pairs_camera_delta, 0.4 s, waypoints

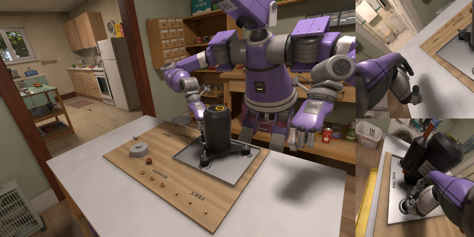R 121 58 804, 13 91 40, 30 35 -89, 29, tips 15 25 125, 24 69 126, 7 69 126, -10 40 66. L 346 83 511, 13 91 40, 77 -35 54, 18, tips 17 -24 106, 17 -70 107, 6 -44 74, -10 -41 66. Base. Camera 454, -13 -91 -40

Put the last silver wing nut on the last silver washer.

R: position x=-38 y=-46 z=+10 rotation rx=+0.0 ry=+0.4 rz=+0.2 grip=-1 thumb thumb_x=+0 thumb_y=+0 thumb_z=+0 index index_x=+0 index_y=+0 index_z=+0 middle middle_x=+0 middle_y=+0 middle_z=+0 ring ring_x=+0 ring_y=+0 ring_z=-1 | L: position x=-9 y=+27 z=-57 grip=-1 thumb thumb_x=+0 thumb_y=+0 thumb_z=+0 index index_x=+0 index_y=+1 index_z=+0 middle middle_x=+0 middle_y=+0 middle_z=+0 ring ring_x=+0 ring_y=+0 ring_z=+0 | base forward=+0 left=+0 turn_left=+0.0
